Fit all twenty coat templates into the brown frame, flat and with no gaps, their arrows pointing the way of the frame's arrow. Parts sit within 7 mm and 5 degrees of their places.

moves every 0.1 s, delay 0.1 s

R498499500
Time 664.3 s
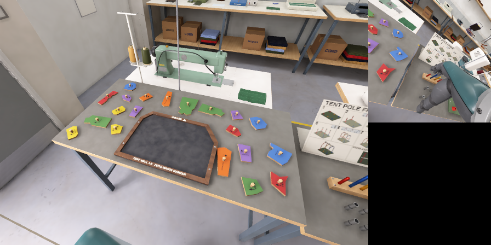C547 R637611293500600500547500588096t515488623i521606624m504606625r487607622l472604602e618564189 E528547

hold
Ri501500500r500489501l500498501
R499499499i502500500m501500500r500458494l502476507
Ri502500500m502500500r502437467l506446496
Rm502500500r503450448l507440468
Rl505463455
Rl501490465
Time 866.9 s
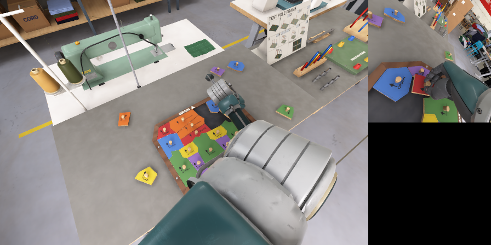C559 R556659363500600500591500541003t515537624i525557626m506553625r489543556l478542551e571622278 E456559

R500509499
R500509498
R500508498
R500507499
R499506500
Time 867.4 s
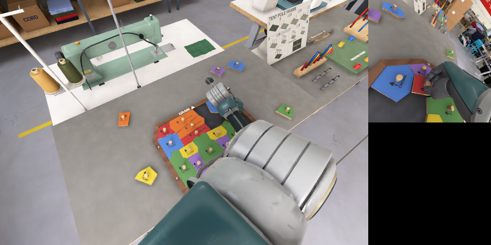C559 R557664363500600500592500540003t515537624i525557626m506553625r489543556l478542551e570623277 E456559

R498504500
R498502500
R499502500
hold
R500502499
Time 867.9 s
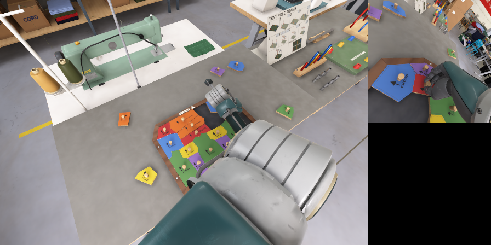C559 R556666363501600500592499540003t515536624i524557626m506553625r489543556l478542551e569624278 E456559

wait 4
R500500499t502505498i499495498
Rt500501500i500499500
Rt500499500i500501500m500501500
R499500499t500499500i500502500m500502500
Rt500498500i500503500m500503500
R499498499t500498500i500503500m500504500
R500490499t500493500i500509500m500512501r500498504l500499503
R499481499t500495500i499507500m500510501r500499503
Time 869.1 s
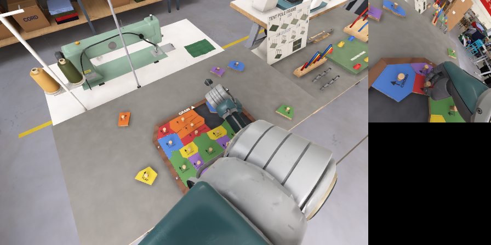C559 R556664363500600500592500540014t515532624i525562626m506559625r490543556l478541551e569623277 E456559

R497474499500499500500i499504500r500498507l501498506e506495507
R492473499500496500500m500501500r500500504l501499503
R484478499500492500500i500499500r500500504l500500503
R474486498500487500500r500500502l500500502
R462492498500482500500r500500502
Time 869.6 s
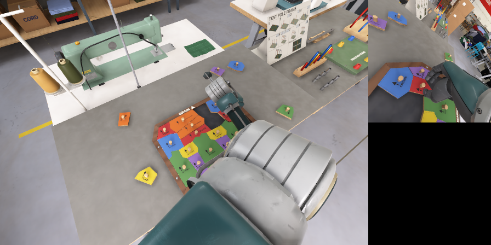C559 R551654363500600500588500547022t515528624i524566626m506565625r490542563l478540557e571622280 E456559

R451497498500477500500
R443499498500472500500r500500501l501500501e499498512
R439500497500470500500r500499501e498497515
R438499497500469500500e495498517
R437499497500469501500r500499501l500499501e491499518
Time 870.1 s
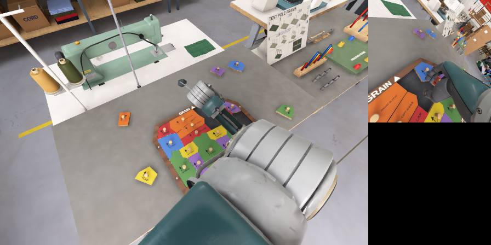C559 R524652362501600500558499582022t515528624i524565626m506565625r490541565l479540559e569621287 E456559

R437499497500469501500e488499520
R437500496500469501500e485499521
R437500496500469501500e483499522
R437500497500469501500
R437499497500469501500
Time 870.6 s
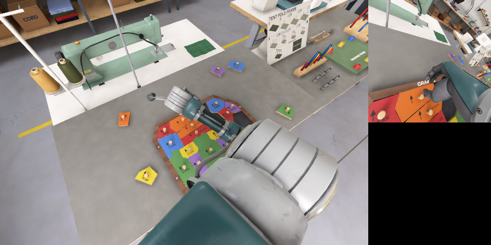C559 R492653361501600500506500600022t515528624i524565626m506565625r490540566l478539560e560621298 E456559

R437499497500470501500
R437499497500470501500
R438499497500469501500
R438499497499469501500
R438499497499469501500
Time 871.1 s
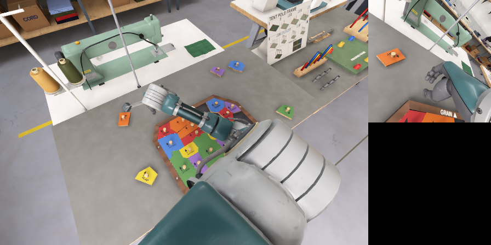C560 R456653360502600499448502585022t515528624i524565626m506565625r490540566l478539560e545619310 E456559

R441501497500471502500
R447504497500474502500
R457508497500480501500
R467509499500485501500
R479509499500490502500
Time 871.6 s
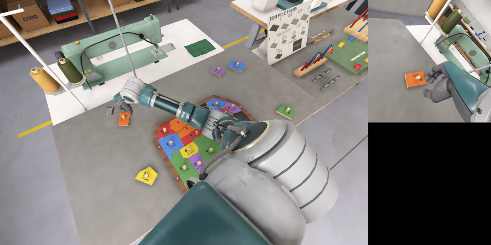C560 R433655359502600499419502558022t515528624i524565626m506565625r490540566l478539560e528616317 E456559

R488507499500494502500
R494504498500497501500
hold
hold
hold
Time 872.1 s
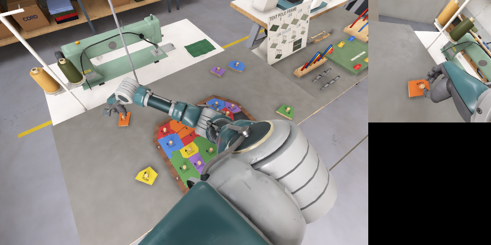C560 R428658359500600499414501551022t515528624i524565626m506565625r490540566l478539560e525615318 E456559

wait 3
R500504499
R500508499
R500513499
R499515499
R499515499
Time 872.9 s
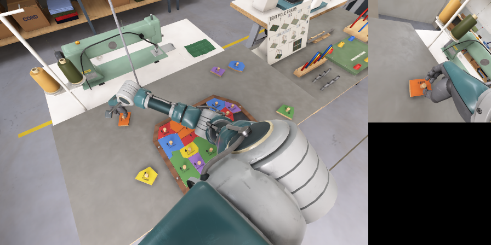C560 R428663359500600499414501551022t515528624i524565626m506565625r490540566l478539560e525616316 E456559

R500512499t500503500i500496500m500497500
R500508499t500505500i500494500m500495500
R500504499t500505500i500493500m500495500
Rt500505500i500493500m500495500
Rt500504500i500493500m500495500
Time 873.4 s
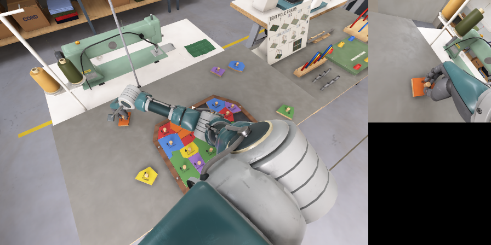C560 R428667359500600499414501551010t515533624i524558626m506559625r490540566l478539560e524617315 E456559

Rt500505500i500493499m500495500
Rt500499500i499499499m500495500
Ri499500499m500495500
Rt501506498i499495499m500499499
Rt501512497i499493499m500499499r500500498l501501498
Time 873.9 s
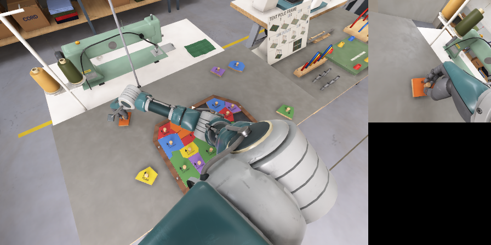C560 R428667359500600499414501551007t514533625i524555626m506553626r490540566l478539560e524617315 E456559

Rt501513497i499493498m500499498r500500497
R500498498t501511497m500497498l501501497
R500490499r500500497
R500481499t502509498r500500497l501500498
R500473500m499496498l500500498
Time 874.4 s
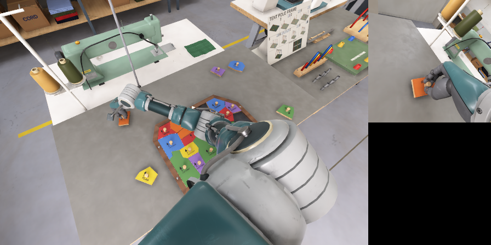C560 R428663359500600499414501551004t514536624i525554626m507555625r490540562l479540556e525616316 E456559

R500471499r500500497l500500498
R500466498
R500466498i497493498m500497499r500501497l500501498
R500476499
hold
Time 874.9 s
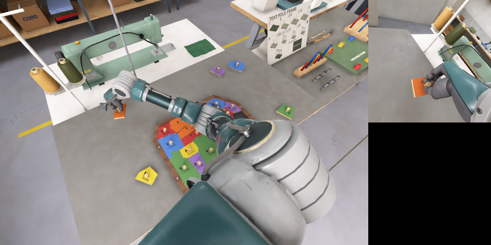C560 R427648360500600499414501551004t514536625i524555627m506554625r490541558l478541553e525613320 E456559

Ri498492497r500501499l500501498
hold
R500499498 B499499500
Rr500501499 B495495500
B488487500
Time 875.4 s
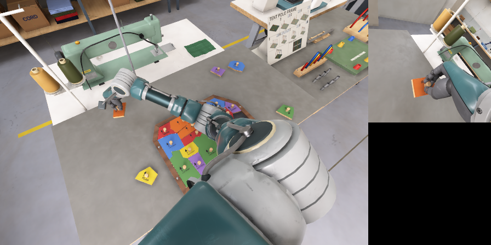C560 R428648359500600499414501551004t514536625i524555626m506554625r490542557l478542551e525613320 E456559

R502499499501500500500 B479477500
B471467500
B464460500
B459455501
B456452501
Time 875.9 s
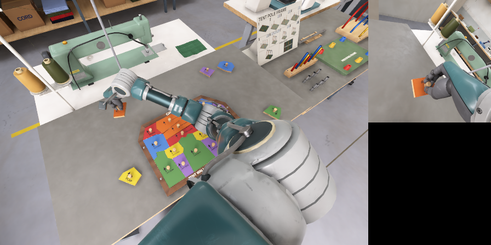C560 R428648360500600499414501551004t514536625i524555626m506554625r490542556l478542551e522613320 E456559

B456451501
B457452500
B460456500
B465461500
B471468500
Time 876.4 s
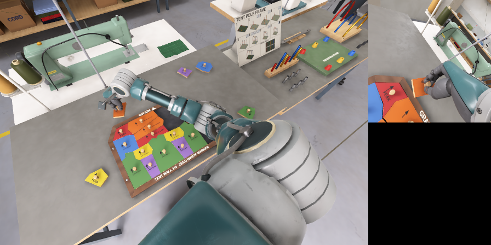C560 R427648359500600499414500551004t514536625i524555626m506554625r490542556l478542551e521613320 E456559

B479476500
B487486500
hold
hold
hold
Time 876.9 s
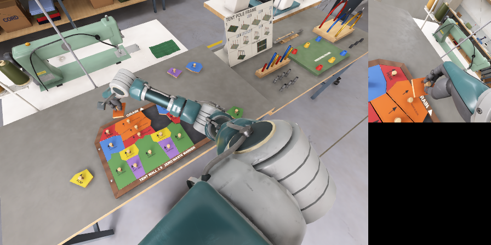C560 R427648359500600499414501551004t514536625i524555626m506554625r490542556l478542551e524613320 E456559

hold
R503498499500500500500
hold
hold
hold
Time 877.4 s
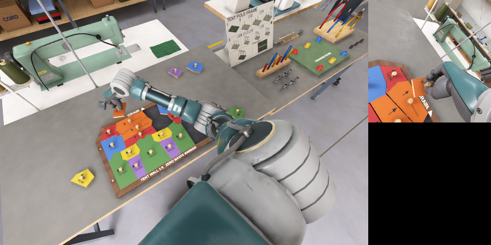C560 R427648359500600499414501551004t514536625i524555626m506554625r490542556l478542551e525613320 E456559

R503500498500498500500
R508500497500495500500
R517501494500490500500
R526502491500484500500t503509497m500499499
R539503488501476500500
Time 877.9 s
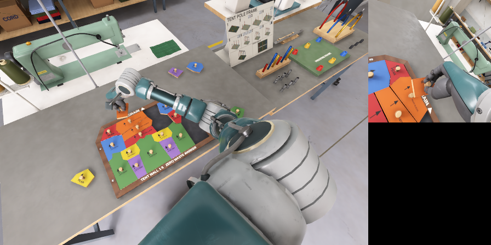C560 R434649358501600499408501539003t514536625i524555626m506554625r490542556l478542551e533612321 E456559

R550504485500469500500t503510497i498491497m500498499
R559506483500463500500t503511496m500497499
R563506481500460500500t503512496i497490496
R564506481500459500500r500501499
R564504481499459500500
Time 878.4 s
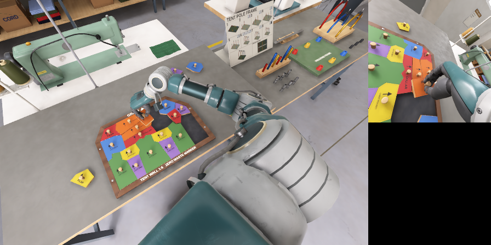C560 R463651349501600501403501475003t514536624i525555626m506554625r490543556l478542551e560601324 E456559

R564503481499459499500
R564501481499459499500
R564500481499459499500
R564500481499460499500
R560502482499462499500
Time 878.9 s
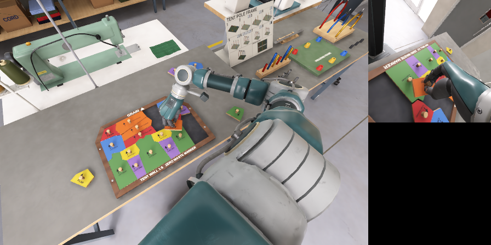C560 R496652340500600501444501417003t514537624i525555626m506554625r490543556l478542551e576588324 E456559

R555505484499465499500
R544508487499472499500
R534509489500479499500
R523509492500486499500
R514508495500491499500
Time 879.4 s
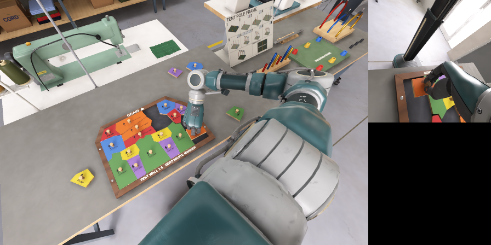C560 R517656334500600501486501401003t514537624i525555626m506554625r490543556l478542551e582579323 E456559

hold
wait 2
R500500498
hold
hold
R500499499
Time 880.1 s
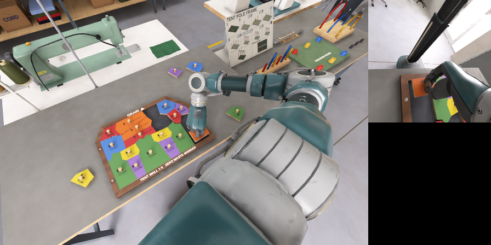C560 R519657334501600500490501401003t514537624i525555626m506554625r490543556l478542551e582579323 E456559

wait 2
R500503499500501500500
R500507499500502500500
R500510499500503500500
R499510499
R499509499
R500508499
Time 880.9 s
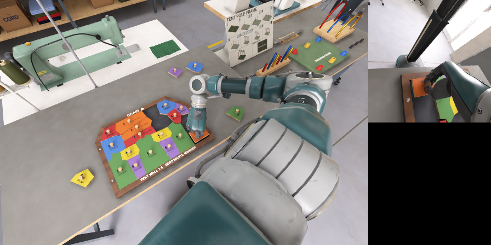C560 R519662334501600500487500401003t514537624i525555626m506554625r490543556l478542551e581582322 E456559

R500507499
R500506498
R500504497
R500502495
R500501496
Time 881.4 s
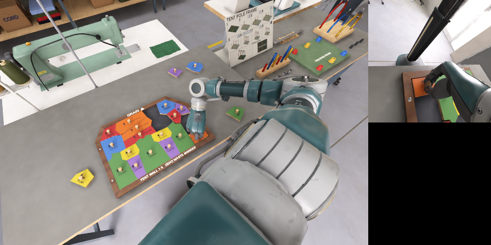C560 R519665334501600500487500401003t514537624i525555626m506554625r490543556l478542551e581584321 E456559

R500502498
hold
Rt502508498i498492497m500499500
Rt503510497
Rt503511497i498491497m500498500
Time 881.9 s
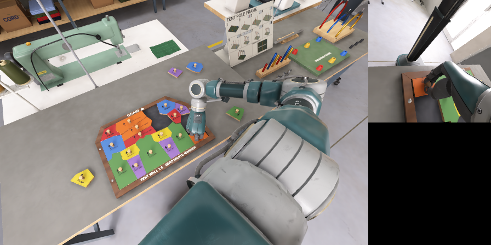C560 R519665333501600500487500401003t514536624i525554626m506554625r490543556l478542551e581585321 E456559

Rt503513496m500498499
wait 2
R500500498t501506498i498495498
Rt500499500i499500500m500500501
Ri500501500m500501500
R500499499t500499500i500502500m500502500
Rt500499500i500503500m500503500
R500498499t501498500i500503500m500503500
R500490499t501493500i501513500m500510500r500498504l500499503
R500481498t501494500i499510499
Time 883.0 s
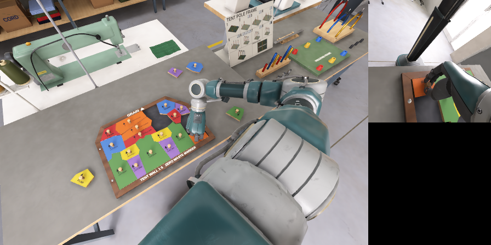C560 R519665333501600500487500401011t514532625i525558626m506558625r490543556l478542551e581583321 E456559

R498474498500501500500t501497500i499506499m500506500r500498507l501498506
R493473497500502500500l500500503
R484478494500506500500i499499500r500500504l500500503
R475485490500510500500r500500502l500500502
R465493487499514500500i500499500r500500502
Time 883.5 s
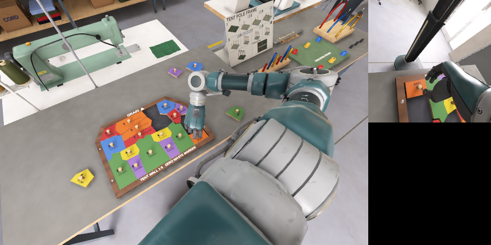C560 R513653331501600500478501402023t515528625i524566625m506565625r490541564l478540557e582579323 E456559

R458497485500517500500
R454500482500518500500r500500501l501500501
R454499482500519501500
R454499482500519501500
R454499482500519500500l500499501
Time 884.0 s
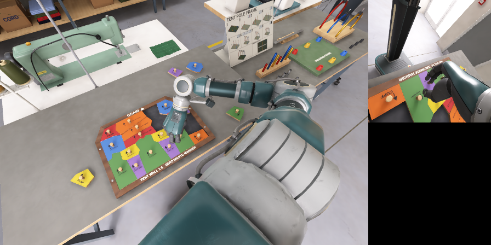C560 R492652324501600500451500413022t515528625i524565625m506565625r490541566l479540559e574592322 E456559

R454500481500518500500
R455499482501519501500
R455499481501519501500
R455499481500519501500
R455500481500518500500
